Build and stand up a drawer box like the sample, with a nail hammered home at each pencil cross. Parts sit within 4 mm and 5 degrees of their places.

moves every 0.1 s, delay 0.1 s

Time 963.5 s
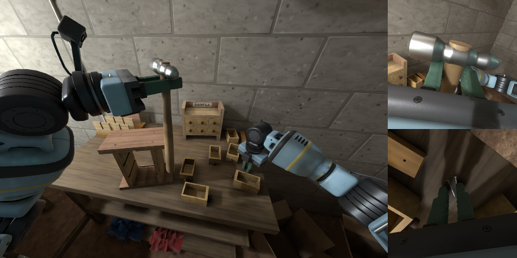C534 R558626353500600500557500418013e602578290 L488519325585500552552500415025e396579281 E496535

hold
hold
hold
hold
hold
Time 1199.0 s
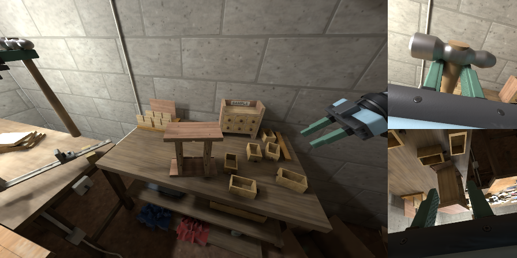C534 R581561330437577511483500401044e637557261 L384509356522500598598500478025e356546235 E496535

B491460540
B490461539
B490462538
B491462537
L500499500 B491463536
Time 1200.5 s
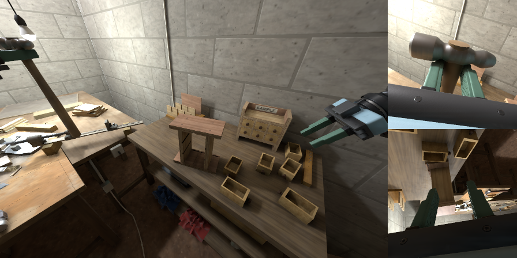C534 R581561330437577511483500401044e636557260 L384509356522500598598500478025e355546236 E496535

L499499500 B497489511
B498492508
B498495505
hold
hold
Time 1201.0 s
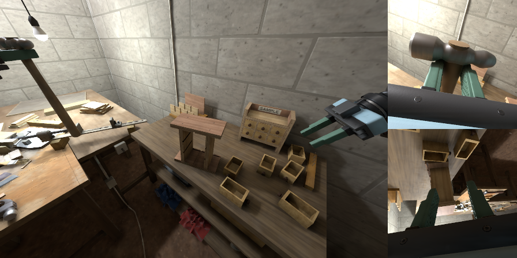C534 R581561330437577511483500401044e635557259 L384509356522500598598500478025e354546237 E496535

hold
hold
hold
hold
hold
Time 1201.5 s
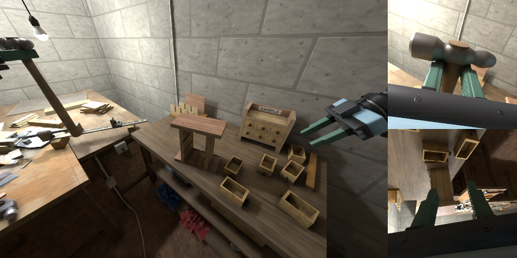C534 R581561330437577511483500401044e636557260 L384509356522500598598500478025e355546237 E496535

hold
R500500500500500500472 L508501499498502498500
L517504499495504495500
L527506499492506493500
L532508499490508492500
L536509498489509490500
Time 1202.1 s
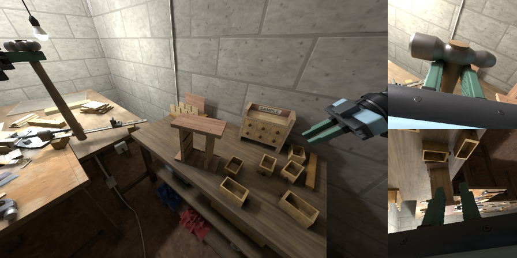C534 R581561330437577511483500401016e636557260 L392511355528507596596490472025e356546241 E496535

R501501500 L538509498489509489500
R505504502500499497500 L539509498489510490500
R510508504500499493500 L538509498489510490500
R515512507499498489500 L538510498488510489500e507500516
R519516509499497486500 L539510497488510489500e507498515
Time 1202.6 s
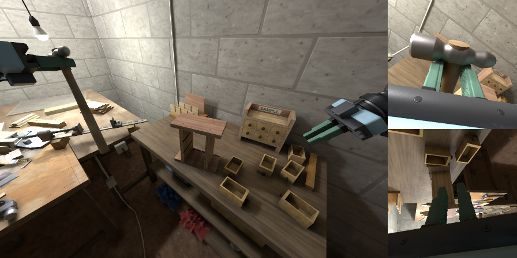C534 R585564331444583509485501401016e634557262 L415518355549520585583461461025e359547249 E496535

R522519511499497484500 L539509497488510489500
R524519511500497483500 L538508497488509490500
R524520511500497482500 L538509497488509490500
R525519511499497482500e495495509 L538508497489510489500
R524519512499497482500e496492508 L538508497489510489500
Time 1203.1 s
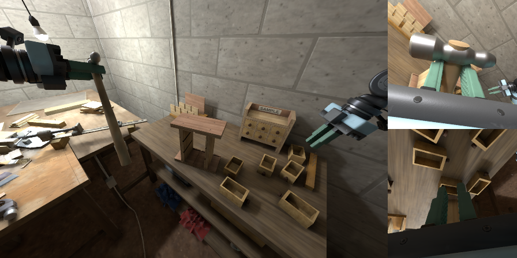C534 R596574337469595506491503400016e631557268 L434522353566525571568439459025e364548259 E496535

R525518512500497482500 L538508497488510489500
R525519512500497482500 L538509497488509489500
R525518512499497482500 L538507497488509489500
R525517512499497483500 L537507496488510489500e515507517
R525517512500496483500 L537507496488510489500
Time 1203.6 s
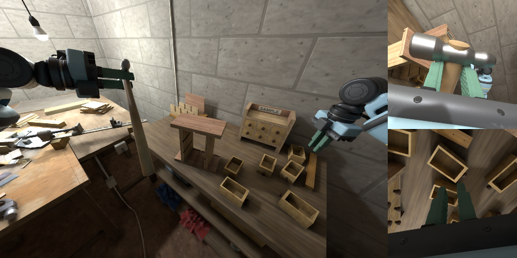C534 R610584344501600503498504400016e628556273 L455527352582523552545418465025e372552269 E496535

R525517511500496482500 L537506497489509489500
R524517511499497482500 L538507497488509489500
R524516512499497482500 L537507497488510489500e521513517
R524516513500497482500 L536506496488510489500
R524516512500497483500 L536506497488509489500
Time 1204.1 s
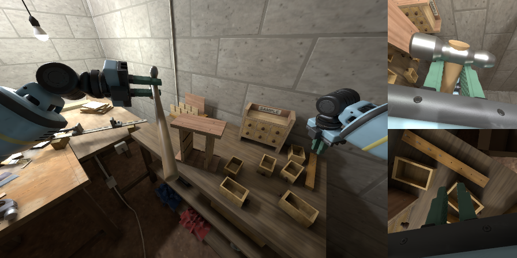C534 R623593351533594503505502400016e625558276 L475532351594514531521405479025e384559279 E496535

R522517510500497485500 L536505496488509489500
R519521508500498489500 L532506497490508490500
R516525505500498493500 L528505498491507492500e521512510
R510523502500499496500 L522503498492506493500e517507508
R506518500 L516502498494504495500
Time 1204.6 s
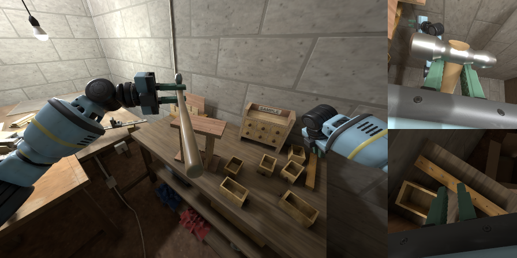C534 R633604355552585505509500400016e623562277 L493535349599501515502400497025e396566286 E496535

R502509500 L508501499497502497500
hold
R500500500 L500498499
hold
R500501500
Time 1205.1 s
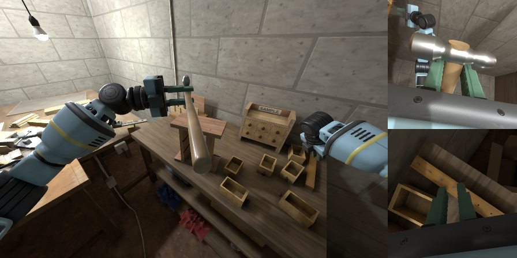C534 R635608355553585505509500400016e623563277 L496535349599498512498400501025e398567286 E496535

R500507500
R501514500
R503520501
R504522501
R505519500
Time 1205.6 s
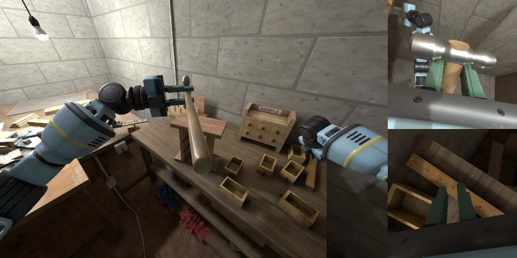C534 R635614356553585505509500400016e622566278 L496535349599498512498400500025e398567286 E496535

R506512500
R504506500
hold
hold
hold
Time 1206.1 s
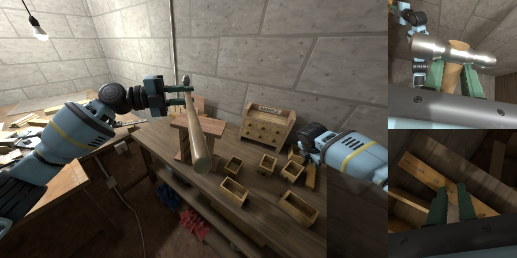C534 R637619356553585505509500400016e622567277 L496535349599498512498400500025e398567286 E496535

R500499500500500501484
hold
R500500500500500500500
hold
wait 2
R500497500
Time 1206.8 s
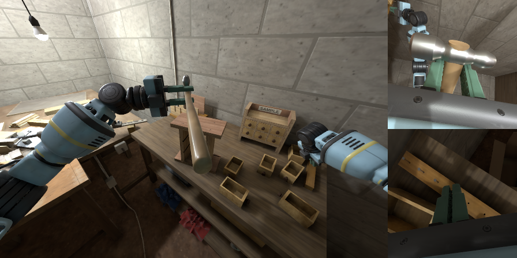C534 R637619356552585505509500400003e622567277 L496535349599498512498400500025e398567286 E496535

R500493500
R500489500e502492500
R499487499
R497483497500500501500
R493483492500500504500
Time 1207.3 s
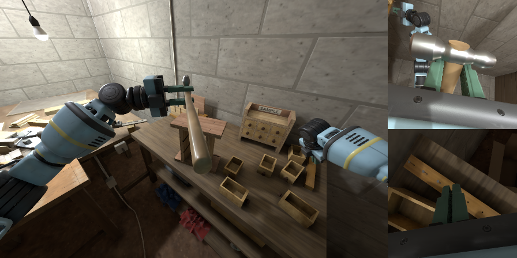C534 R636613356552585505509500400003e623564277 L496535349599498512498400500025e398567286 E496535

R484489482499500509500
R475498473499500514500
R468502465498500515500
R464502461498501515500
R462501459498501515500
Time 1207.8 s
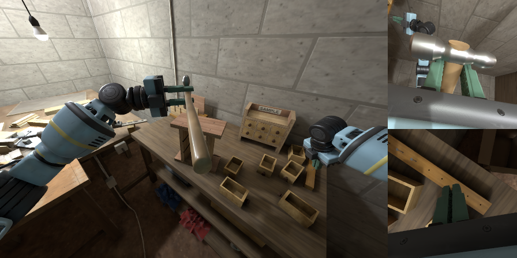C534 R623611341532595503509500400003e631562266 L496535349599498512498400500025e398567286 E496535

R462502459498500515500
R464505461498500515500
R467509465498500515500
R474514473499500514500
R481518481499501512500
